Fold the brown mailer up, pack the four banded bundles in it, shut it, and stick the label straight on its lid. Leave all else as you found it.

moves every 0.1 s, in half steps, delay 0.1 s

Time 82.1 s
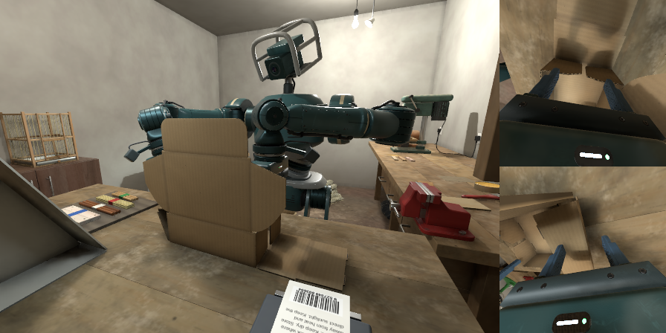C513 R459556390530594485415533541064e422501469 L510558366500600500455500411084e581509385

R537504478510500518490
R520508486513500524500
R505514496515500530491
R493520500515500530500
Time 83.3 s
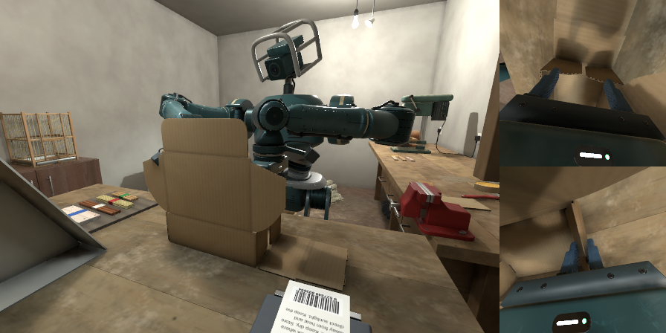C513 R461563387493599485410500544017e429495461 L510558366500600500455500411084e581510386

R489532484472500516492
R489534484472502516494
R489536484473502514494
R491546488483502509495
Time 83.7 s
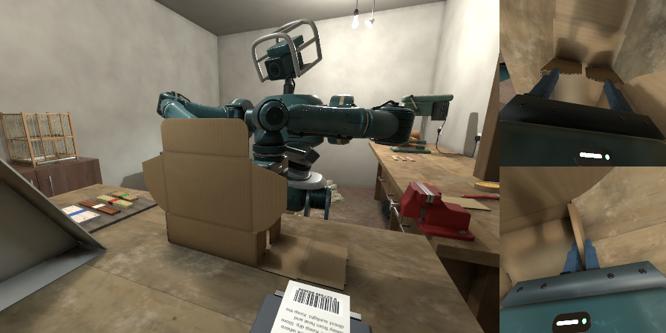C513 R459564386484592465410501543009e426495465 L510557366500600500455500411084e581510386

R492558493495502504495
R494570499
R496582502e507528485
R499588509505506499500
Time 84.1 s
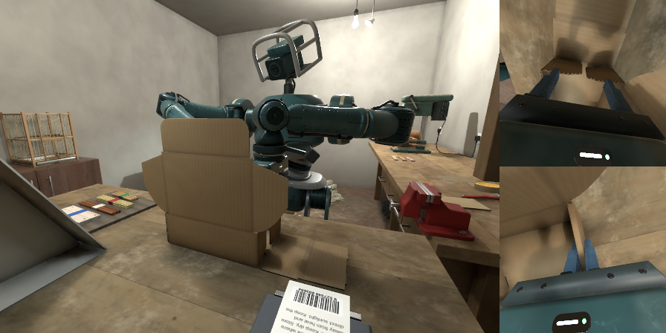C513 R459566385482589458409501541009e426495465 L510557366500600500455500411083e581510386

R502588513
R502576513 L500528496
R501566510509504496509
R501566510
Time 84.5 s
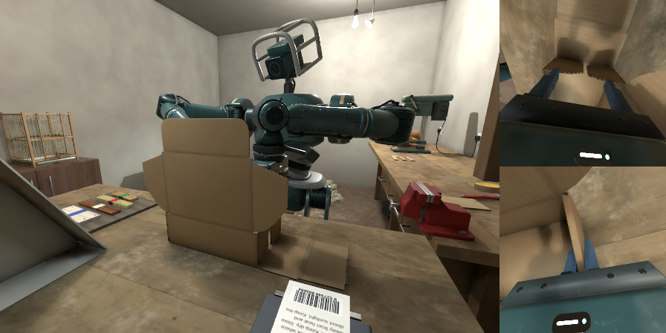C513 R459570385481588456409501542009e426497464 L510558366500600500455500411084e581509386

R501562510
hold
R498548503498502503514
R496532500497502505508
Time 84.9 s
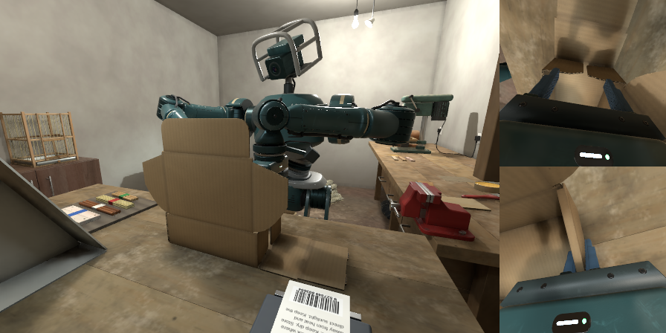C513 R460573386483591462410501543014e427498463 L510558366500600500454500411084e581509386

R494514494495502504509
R490496489
R489482487
R491482488
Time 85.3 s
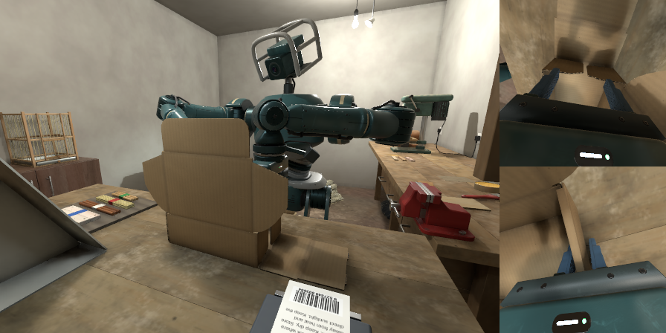C513 R459572386483591462410501543028e427497464 L510558366500600500454500411084e582509386

hold
hold
hold
hold
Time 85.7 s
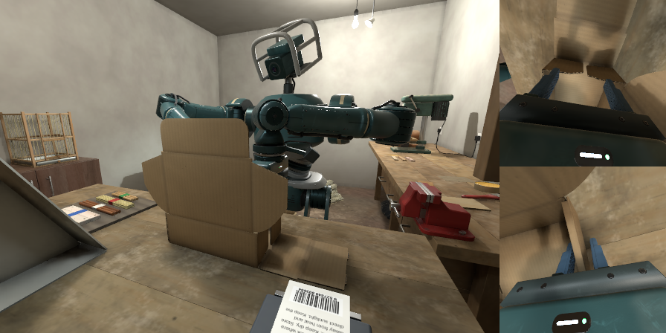C513 R458570385481590460410501544028e427496464 L510558366500600500454500411084e582509386

hold
hold
hold
R498506496
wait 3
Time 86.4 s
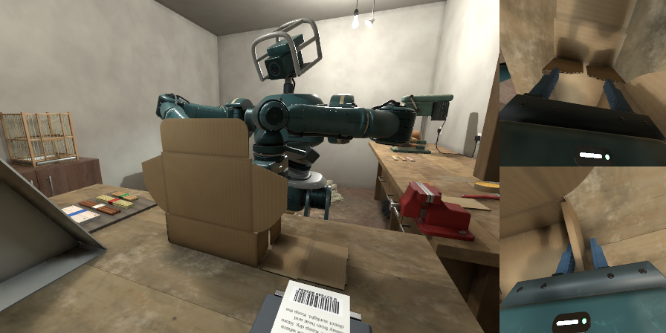C513 R458570385481590460410501544028e427496464 L510558366500600500454500411084e582509386

R500508496502500501490 L505510496499498502500
R501512494502498501481 L508490495497496501500
R501512494 L508472495495494501500
R501506498498498499500 L508460498495498501489
R500504500 L519466492499514502500
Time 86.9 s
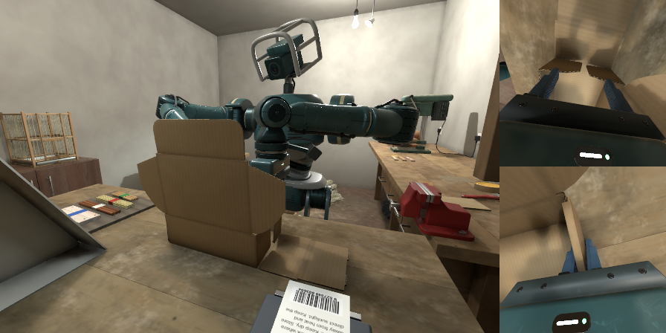C513 R458571384482590461410500543010e427497463 L511554365500600497457497410084e584507385

L533482485503530499481
L540492480503538499500
L540494480501540498488
L539494481502540497500
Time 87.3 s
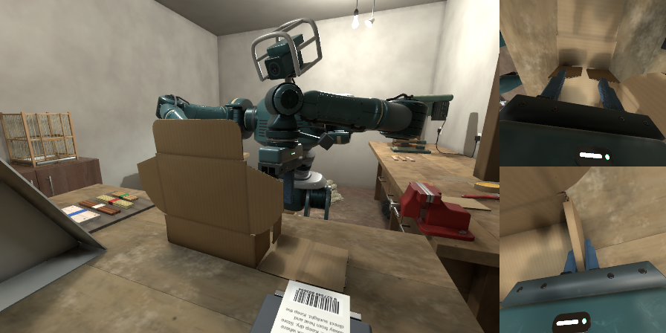C513 R458572384482590460410501543010e427497464 L518550363499600498439498421058e590506385

L539498481502538497491
L538500479501538498500
L537504480501540498493
L535506481501540498500
